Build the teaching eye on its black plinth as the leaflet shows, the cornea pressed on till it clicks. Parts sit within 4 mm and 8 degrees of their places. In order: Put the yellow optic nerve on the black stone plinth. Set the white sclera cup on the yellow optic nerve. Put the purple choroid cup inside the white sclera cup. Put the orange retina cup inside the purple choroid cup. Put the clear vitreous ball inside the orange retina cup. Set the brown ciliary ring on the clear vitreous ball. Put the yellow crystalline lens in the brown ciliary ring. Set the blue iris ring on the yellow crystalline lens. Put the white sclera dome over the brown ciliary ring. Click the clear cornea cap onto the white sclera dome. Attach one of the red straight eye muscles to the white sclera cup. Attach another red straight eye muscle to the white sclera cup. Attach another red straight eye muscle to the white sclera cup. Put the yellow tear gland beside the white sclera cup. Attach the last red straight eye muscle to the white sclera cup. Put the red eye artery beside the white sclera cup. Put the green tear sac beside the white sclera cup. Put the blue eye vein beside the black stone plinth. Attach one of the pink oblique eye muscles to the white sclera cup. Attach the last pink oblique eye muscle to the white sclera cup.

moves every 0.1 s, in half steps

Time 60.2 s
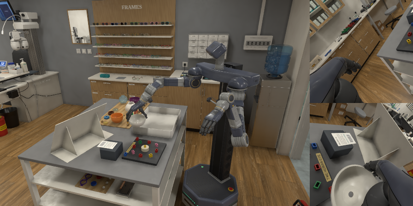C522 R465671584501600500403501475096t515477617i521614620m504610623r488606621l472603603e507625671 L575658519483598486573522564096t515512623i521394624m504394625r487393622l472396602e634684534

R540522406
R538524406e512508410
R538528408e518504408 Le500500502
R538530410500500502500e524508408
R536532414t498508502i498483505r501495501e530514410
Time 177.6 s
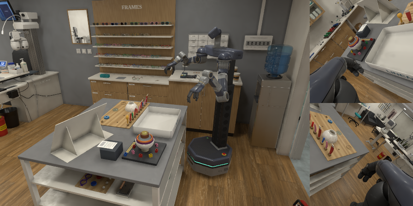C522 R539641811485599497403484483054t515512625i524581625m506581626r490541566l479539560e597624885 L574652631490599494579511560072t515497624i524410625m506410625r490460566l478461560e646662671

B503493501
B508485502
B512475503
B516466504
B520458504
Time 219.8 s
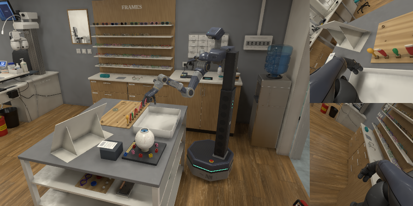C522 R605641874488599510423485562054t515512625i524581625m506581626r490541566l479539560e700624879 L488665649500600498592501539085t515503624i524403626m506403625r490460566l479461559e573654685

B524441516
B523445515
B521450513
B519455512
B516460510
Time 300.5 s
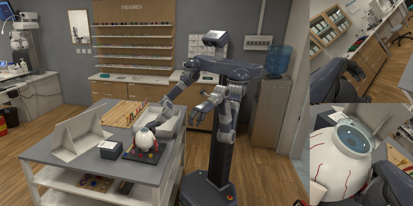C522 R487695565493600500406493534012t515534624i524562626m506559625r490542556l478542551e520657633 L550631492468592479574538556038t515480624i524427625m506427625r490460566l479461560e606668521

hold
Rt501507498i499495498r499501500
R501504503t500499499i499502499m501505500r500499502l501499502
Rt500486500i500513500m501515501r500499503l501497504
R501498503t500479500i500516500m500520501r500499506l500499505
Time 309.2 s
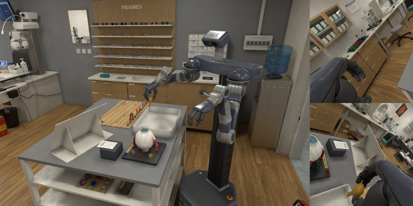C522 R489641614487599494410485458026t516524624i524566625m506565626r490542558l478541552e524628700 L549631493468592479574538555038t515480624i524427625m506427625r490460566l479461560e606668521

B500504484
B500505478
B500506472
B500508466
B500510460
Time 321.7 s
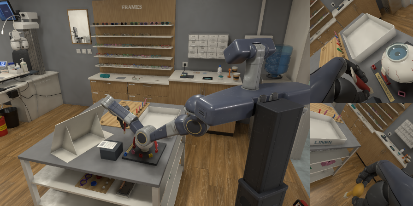C522 R624641569496599514474485595027t515524624i524566625m506565626r490542558l478541552e703628522 L448662543505600498465500406014t515468624i524440626m506439625r490457557l478458551e487640479

B465516497
B472512498
B479509498
B486506498
B493503499
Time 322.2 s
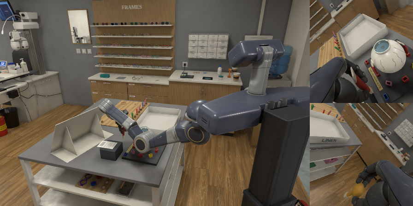C522 R625641555497599514475485596027t515524624i524566625m506565626r490542558l478541552e703628506 L448662531505600498464500407014t515468624i524440626m506439625r490457557l478458551e486640465

hold
hold
hold
hold
hold
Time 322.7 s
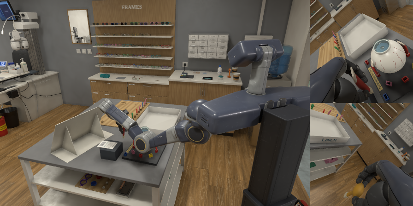C522 R625641556497599514475485596027t515524624i524566625m506565626r490542558l478541552e703628505 L448662532505600498464500407014t515468624i524440626m506439625r490457557l478458551e486640464

hold
hold
hold
L519502484500494500500
L537504469500488500500
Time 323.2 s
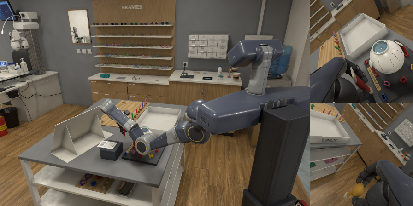C522 R625641556497599514475486596027t515524624i524566625m506565626r490542558l478541552e703628505 L450663529505600498467500406014t515468624i524440626m506439625r490457557l478458551e487643463

L546510469500480500500
L547514477500472500500
L542520488501466498500
L537520493501462498500
L532520496500462500500
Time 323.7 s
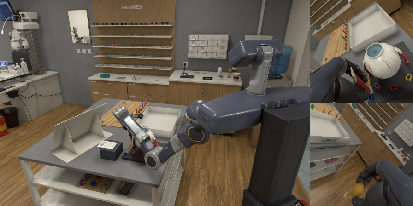C522 R625641556497599514475485596027t515524624i524566625m506565626r490542558l478541552e703628505 L462667525505600500497501400014t515468624i524440626m506439625r490457557l478458551e499659457

L528520497500464500500
L524522496501464498500
L522522495501462498500
L520520495500462500500
Rt502508499m500495498 L520520495500464500500
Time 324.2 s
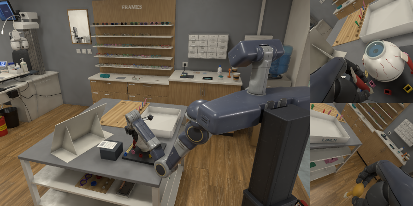C522 R625641555497599514475485596027t515524624i524566625m506565626r490542558l478541552e703628505 L468673525505600503532501405014t515468624i524440626m506439625r490457557l478458551e510668453

L518520494500464500500
L516522494498462499500
L515522491500462500500
Rt499507498 L515520490500464500500
L515520490500464500500
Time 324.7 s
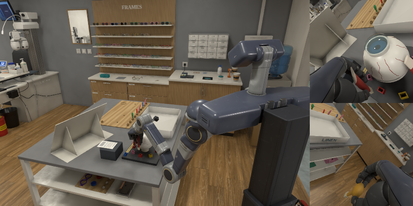C522 R625641556497599514475485596026t517524625i524566625m506564626r490542558l478541552e703628505 L472679523505600504563500422014t515468624i524440626m506439625r490457557l478458551e520674449

L515522491500462500500
L513522491500462500500
L513520491500462500500
L510520492500462500500
L507522496500464500500
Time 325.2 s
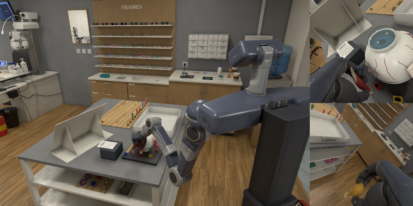C522 R625641556497599514475485596027t516523624i524566625m506564626r490542558l478541552e703628505 L475685522503600506585501447014t515468624i524440626m506439625r490457557l478458551e527676447

L504520501500468500500
L498516508500472500500
L487510517500478500500
L479506523500486500500
L486502515
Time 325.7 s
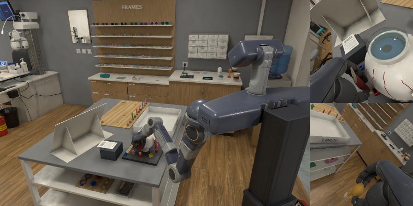C522 R625641556496599514475485596027t516523624i524566625m506564626r490542558l478541552e703628505 L472689526502600506595500469014t515468624i524440626m506439625r490457557l478458551e527675450

hold
L501498498
hold
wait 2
L499500498
hold
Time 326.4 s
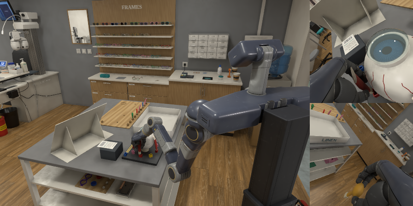C522 R625641556496599514475485596027t516523624i524566625m506564626r490542558l478541552e703628505 L472689526502600506595500468014t515468624i524440626m506439625r490457557l478458551e526675451

Rt498507499 L499500498
hold
hold
hold
L504500499
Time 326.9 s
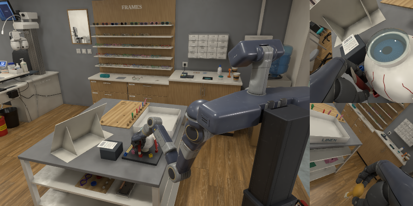C522 R625641556496599514475485596027t514523624i524565625m506565626r490542558l478541552e703628505 L472689526502600506595500468014t515468624i524440626m506439625r490457557l478458551e526675451

Rt501508499 L508502502501500502500
L512502503501500504500
L508502502
L502504499
L499506498
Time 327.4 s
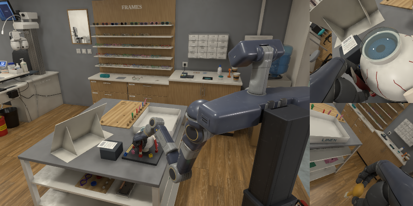C522 R625641556496599514475485596026t515523625i524565625m506565626r490542558l478541552e703628505 L474690527500600507595502468014t515468624i524440626m506439625r490457557l478458551e527675450

L499506498
L499504498
L501504498
L501506498
L501510498
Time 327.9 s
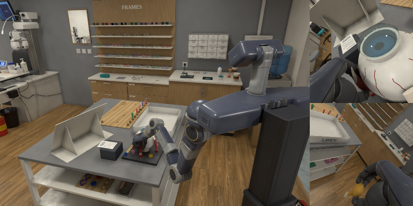C522 R625641556496599514475485596026t515523625i524565625m506565626r490542558l478541552e703628505 L474692527500600507595502468014t515468624i524440626m506439625r490457557l478458551e528676450

L501510498
L501510498
L499510498
L499510496
L501508496
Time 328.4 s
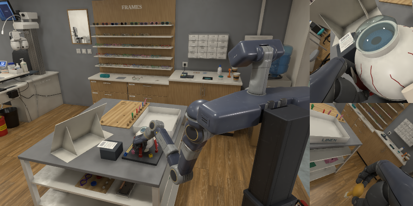C522 R625641556496599514475485596026t515523625i524566625m506565626r490542558l478541552e703628505 L474695527500600507595502468014t515468624i524440626m506439625r490457557l478458551e528676449

L501504498
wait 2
L501504498t500495498i500502499m500503499
Lt500499500i500501500m500501500
Lt500501500i500499500m500499500
L499498498t500503500i500497500m500497500
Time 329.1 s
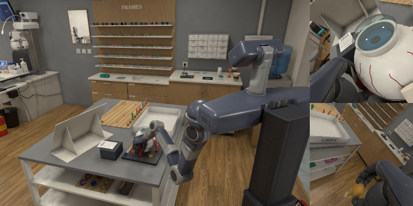C522 R625641555496599514475485596026t515523625i524565625m506565626r490542558l478541552e703628505 L474695527500600507595503469015t515469625i524440626m506438625r490457557l478458551e529676449

L499478496t500504500i500496500m500496500
L502452494t500506500i500492500m500493500r500501501l500501501
L506428493501506502500t500509500i500489500m500490500r500502504l500502504
R501498496 L510412492503514505500r500501504l500501503
L515404490506520508500m500496500r500503504l501502503
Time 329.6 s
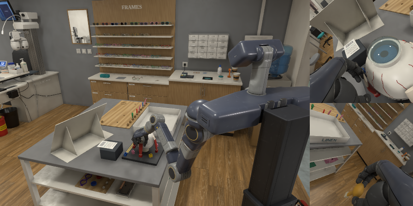C522 R625641556496599514475485596026t515523625i524566625m506565626r490542558l478541552e703628505 L475681526498600508593505464036t515478624i524428625m506427625r490459560l478460554e526675452

Rt502508498 L520400487510526511500r500501505l501501504e480492507
L526398486509532513500
L528398487509532513500r500499504l500499503
L530402487509532513500l500500502
L530404487509534513500
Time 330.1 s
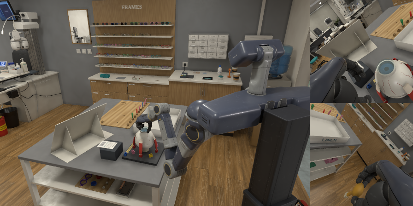C522 R625641555496599514475485596026t517524624i524566625m506564626r490542558l478541552e703628505 L482654523490598518578519441039t515480624i524426625m506427625r490460566l478461559e521672455

Rt499508499m500496499 L533408486509534513500
L535414484509532513500
L536422483509532513500
L536432483510532511500
L531454485508528508500
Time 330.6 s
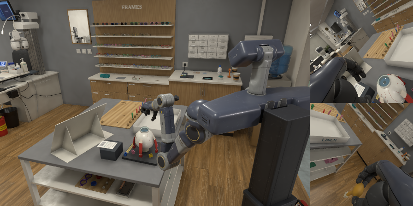C522 R625641555496599514475485596026t516524625i524566625m506565626r490542558l478541552e703628505 L492631520485594531553534422039t515480624i524426625m506427625r490460566l478461559e513665463

L524478488506522508500
L517502490505514505500
L510518492503508503500
L505516495
L501506498
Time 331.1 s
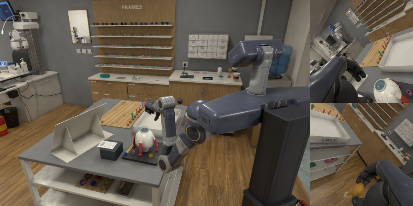C522 R625641555496599514475485596026t516524625i524566625m506565626r490542558l478541552e703628505 L496631519485592536541539418039t515480624i524426625m506427625r490460566l478461559e515668460

hold
hold
hold
B498505501
B496514503
B492524506
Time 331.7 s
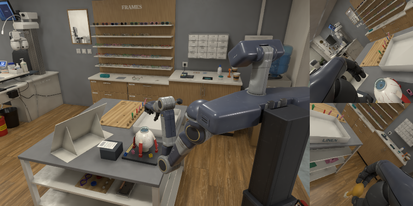C522 R624642555496599514474486596026t516524625i524566625m506565626r490542558l478541552e701628504 L495631518485592536541539418039t515480624i524426625m506427625r490460566l478461559e513668457

B489533508
B486542509
B484549511
B482555513
B481559514
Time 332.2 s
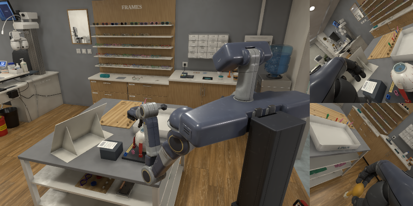C522 R598641539496599514470485594026t516524625i524566625m506565626r490542558l478541552e678628492 L471631497483592535545539420039t515480624i524426625m506427625r490460566l478461559e492668438

B479562514
B479563514
B479563514
B480561514
B481558514
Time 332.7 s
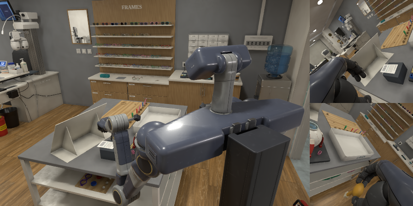C522 R564641515495599514465485593026t516524625i524566625m506565626r490542558l478541552e647628473 L439631466482592534549539422039t515480624i524426625m506427625r490460566l478461559e464668409

B482553512
B484546510
B487538509
B491530507
B494521505
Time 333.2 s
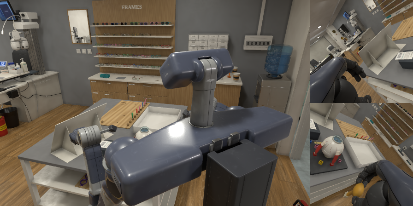C522 R542641497495599514462485591026t516524625i524566625m506565626r490542558l478541552e626628459 L418631444481592534552539424039t515480624i524426625m506427625r490460566l478461559e446668388

B496511503
hold
hold
hold
hold
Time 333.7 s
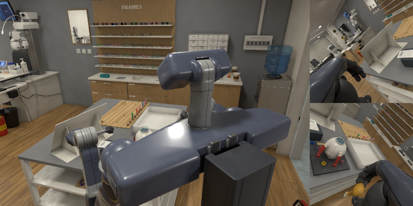C522 R540641496494599513462486591026t516524625i524566625m506565626r490542558l478541552e624628457 L417631442480592533552539424039t515480624i524426625m506427625r490460566l478461559e444668386

hold
hold
hold
hold
hold
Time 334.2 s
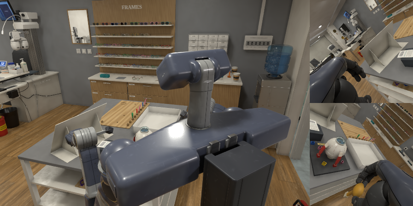C522 R539641496495599514461485591026t516524625i524566625m506565626r490542558l478541552e624628457 L416631442480592534553539424039t515480624i524426625m506427625r490460566l478461559e444668386

R493504512495506502500
R483510525489514506500
R473518538484520508500
R465524546482524507500t499508498
R461526546480528507500e449496548
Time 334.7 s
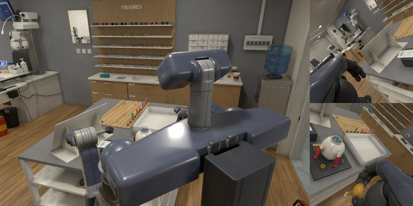C522 R534645504491600503475495597026t515524625i524566625m506565626r490542558l478541552e616629464 L416631442480592533552539424039t515480624i524426625m506427625r490460566l478461559e444668386

R459528546480530507500e448492545
R458532543481530505500
R457534540483530504500
R456536538484532502500
R455536535485534500500
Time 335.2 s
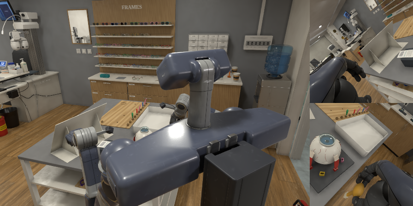C522 R522655516485598488504513599026t515524624i524566625m506565626r490542558l478541552e600628476 L416631442480592534552539424039t515480624i524426625m506427625r490460566l478461559e444668386

R454538533487534499500
R453538528491534496500
R455538524492534494500e427492524
R457538521493536495500
R458536517496536494500
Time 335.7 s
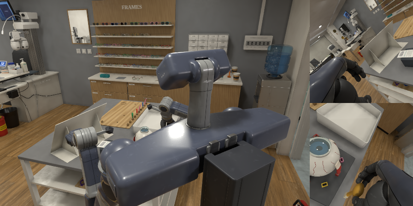C522 R509666524483597483537523590026t515524624i524566625m506565626r490542558l478541552e580628482 L416631442480592533553539424039t515480624i524426625m506427625r490460566l478461559e444668386

R458536513497534492500
R460534512501534492500
R462530508504536491500
R466528503505536489500
R468524499507534490500
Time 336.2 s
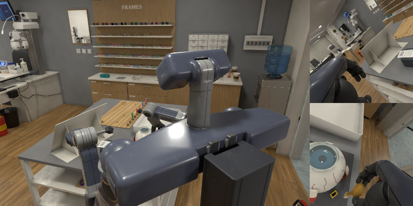C522 R498675527486598488566518573026t515524624i524566625m506565626r490542558l478541552e559628482 L416631442480592534553539424039t515480624i524426625m506427625r490460566l478461559e444668386

R468522498511532489500t501507499i500498500m500495498
R472518495513532490500
R474514494513532490500
R478510491513528490500
R484506491512522492500
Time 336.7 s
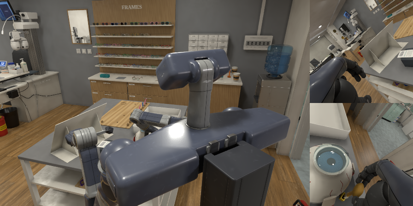C522 R491680527494600501586504551026t515524625i524566626m506565626r490542558l478541552e540627478 L416631442480592534553539424039t515480624i524426625m506427625r490460566l478461559e444668386

R492502492510516496500
R498500495505508498500
hold
hold
hold
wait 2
